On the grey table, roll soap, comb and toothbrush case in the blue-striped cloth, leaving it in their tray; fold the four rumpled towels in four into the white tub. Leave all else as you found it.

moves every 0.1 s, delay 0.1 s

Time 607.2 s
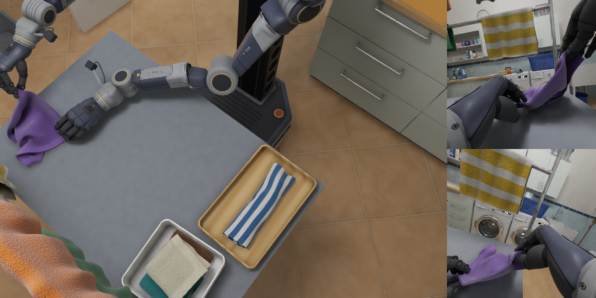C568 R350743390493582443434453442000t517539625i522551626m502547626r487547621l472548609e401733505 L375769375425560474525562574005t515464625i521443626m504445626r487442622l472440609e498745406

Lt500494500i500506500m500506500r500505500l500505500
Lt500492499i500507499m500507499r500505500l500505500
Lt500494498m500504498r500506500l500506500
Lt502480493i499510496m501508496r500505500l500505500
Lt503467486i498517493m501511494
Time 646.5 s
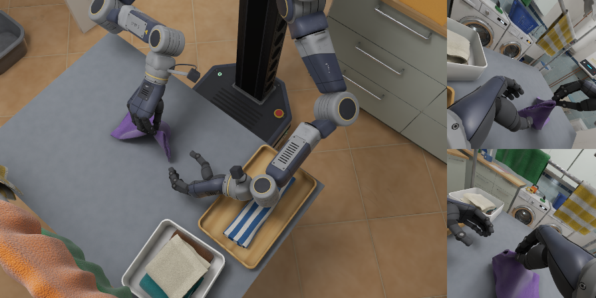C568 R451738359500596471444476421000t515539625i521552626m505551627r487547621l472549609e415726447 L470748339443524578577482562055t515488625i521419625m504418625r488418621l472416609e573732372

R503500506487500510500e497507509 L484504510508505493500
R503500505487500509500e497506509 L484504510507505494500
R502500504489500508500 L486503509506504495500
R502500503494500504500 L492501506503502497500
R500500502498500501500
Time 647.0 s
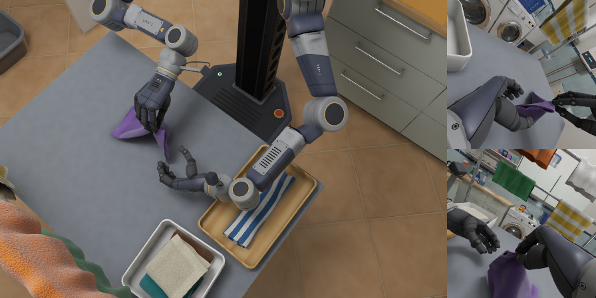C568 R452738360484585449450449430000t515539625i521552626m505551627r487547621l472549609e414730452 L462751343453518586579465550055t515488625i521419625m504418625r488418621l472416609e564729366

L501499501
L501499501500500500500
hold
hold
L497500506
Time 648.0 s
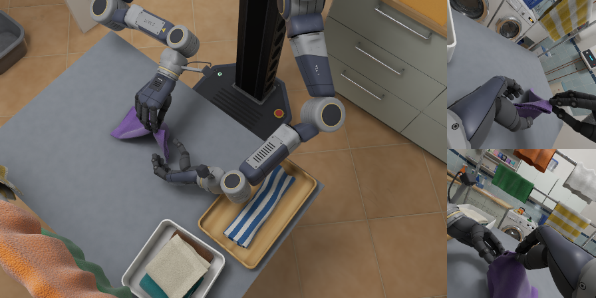C568 R452738361483584448451447431000t515539625i521552626m505551627r487547621l472549609e414731453 L458752350454518587579464550055t515488625i521419625m504418625r488418621l472416609e564731367

L492502514
L493501512
L496501509
hold
L500499501
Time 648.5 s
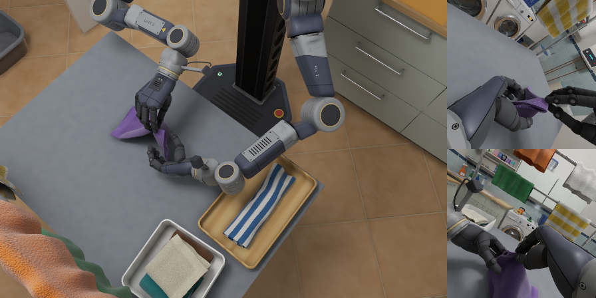C568 R452738361483584448451447431000t515539625i521552626m505551627r487547621l472549609e414731453 L455753355454518587579464550055t515488625i521419625m504418625r488418621l472416609e564732368

hold
Lt500497500i500503500m500503500r500502500l500504500
Lt500494500i500505500m500505500r500505500l500506500
Li500505500m500505500l500506500
Lt500495500i500505500m500505500r500505500l500506500
Lt500496500i500505500m500505500r500505500l500506500
Lt500496500i500505500m500505500r500505500l500506500
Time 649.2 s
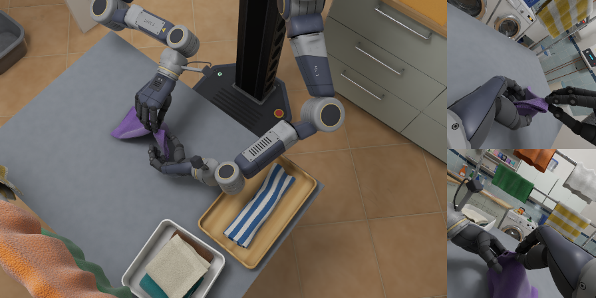C568 R452738361483584448451447431000t515539625i521552626m505551627r487547621l472549609e414731453 L455753355453518587579464550043t515483625i521424625m504424625r488423621l472423609e564732368

Lt500495500i500505500m500505500r500505500l500506500
Lt500495500i500504500m500505500r500504500l500505500
Lt500495500i500504500m500505500r500504500l500505500
Lt500495500i500504500m500505500r500504500l500505500
Lt500495500i500504500m500505500r500504500l500505500
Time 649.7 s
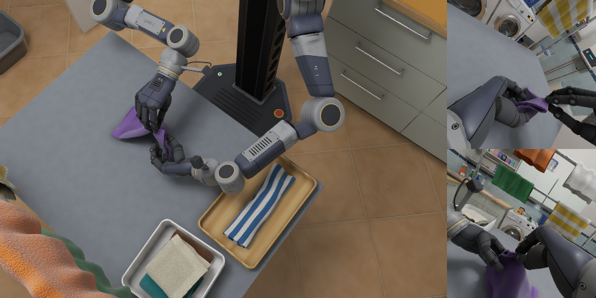C568 R452738361483584448451447431000t515539625i521552626m505551627r487547621l472549609e414731453 L455753355453518587579464550029t515476625i521432625m504432625r488430621l472432609e564732368

Lt500494500i500505500m500505500r500504500l500505500
Lt500494500i500505500m500505500r500504500l501505500
Lt500494500i500505500m500505500r500504500l501505500
Lt500494500i500505500m500505500r500504500l500505500
Lt500494500i500505500m500505500r500504500l500505500
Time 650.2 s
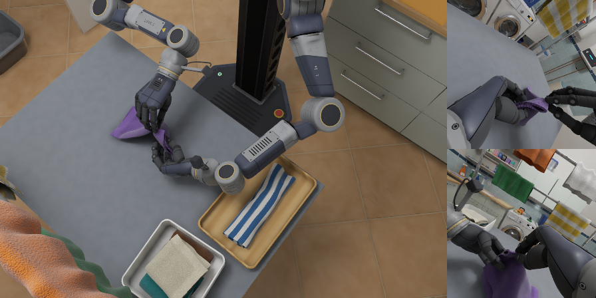C568 R452738361483584448451447431000t515539625i521552626m505551627r487547621l472549609e414731453 L455753355453518587579464550013t515467625i521439625m504440626r488437621l473440609e564732368

Lt500494500i500505500m500505500r500504500l500505500
Lt500494500i500505500m500506500r500504500l500505500
Lt499492499i500506499m500506499r500504500l500505500
Lt499491499i500507499m500507499r500504500l500505500
Lt500496499i500508499m500508499r500505500
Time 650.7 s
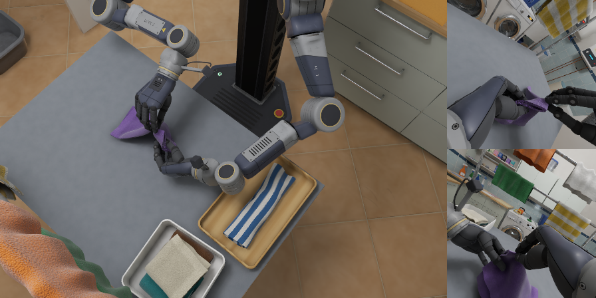C568 R452738361483584448451447431000t515539625i521552626m505551627r487547621l472549609e414731453 L455753355453518587579464550003t515463626i521444626m504446627r488443621l472448609e564732368

Lt500496498r500505500
Lt501481494i499510496m501506496r500507500
Lt502465487i498515493m501508494
Lt504454479i498520490m501511493r500504500
Li499522490
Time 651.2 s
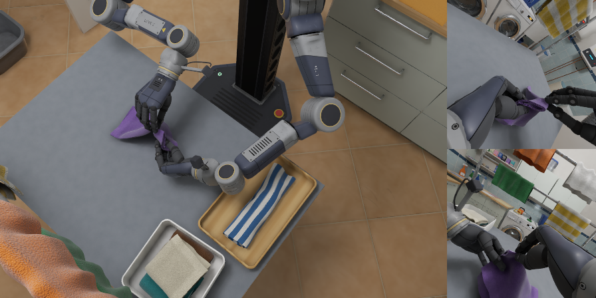C568 R452738361483584448451447431000t515539625i521552626m505551627r487547621l472549609e414731453 L455753355453518587579464550001t515463626i520446626m504448627r488451622l472451609e564732368

hold
hold
hold
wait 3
Lm501493500r501493500l499494500
hold
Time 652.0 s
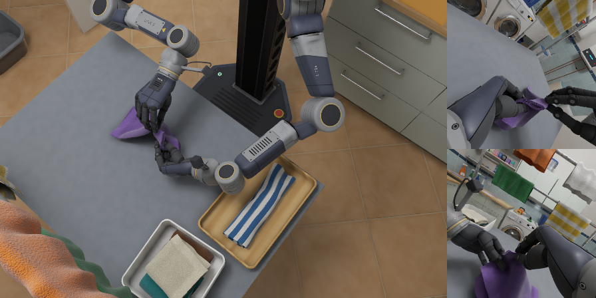C568 R452738361483584448451447431000t515539625i521552626m505551627r487547621l472549609e414731453 L455753355453518587579464550000t515461626i520445627m504447627r488453622l472451609e564732368

Lm500493499r501493500l499494500
Lm500498498r500493500l499492501
Lm500500498r500493499l499492501
Lr499493499l500491501
Lr499492500l501491500
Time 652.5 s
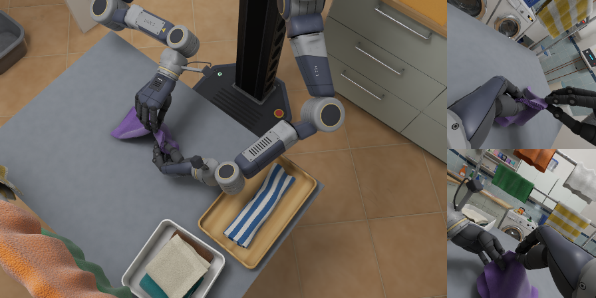C568 R452738361483584448451447431000t515539625i521552626m505551627r487547621l472549609e414731453 L455753355453518587579464550002t514457625i520442627m504437626r488440621l470439610e564732368

Lr499493501l501491500
Ll502491499
Ll501493499
hold
hold
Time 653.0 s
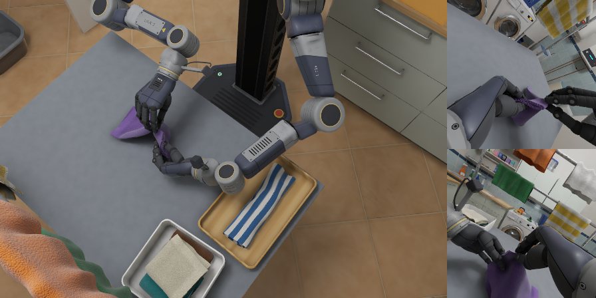C568 R452738361483584448451447431000t515539625i521552626m505551627r487547621l472549609e414731453 L455753355453518587579464550002t514456625i520442627m504437626r487432622l472426609e564732368

Rt505535482i499481491m500488493l500501500
Rt503521490i500493496m499498497r499509502l498508501
Rt500493499i500515501m498514500r499520502l498521502
Rt499475500i500527500m497527499r500530501l500528500
Rt499471501i499522500m499525500r501519499
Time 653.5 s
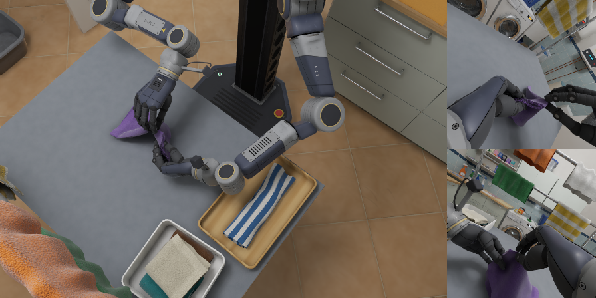C568 R452738361483584448451447431007t516538623i521560626m505559626r486561623l470563611e414731453 L455753355453518587579464550002t514456625i520442627m504437626r487432622l472425609e564732368

Rt500480500i500514499m499515499
Rt500494499r501505499l501506499
hold
Rt500501500
hold
